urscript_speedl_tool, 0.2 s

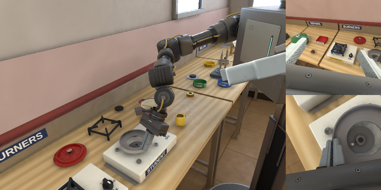R -21 515 577, -40 87 -29, -58 1 82, 3. L 124 106 264, -93 31 20, 31 34 89, 110. Camera 1464, -3 45 89, 100 6 0

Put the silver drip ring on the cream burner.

speedl(in_tool([-0.012, -0.006, 0.018, 0.00, 0.00, 0.00]), a=5) # right
rq_move(255) # right
speedl(in_tool([0.000, 0.000, 0.000, 0.00, 0.00, 0.00]), a=5) # left
rq_move(0) # left
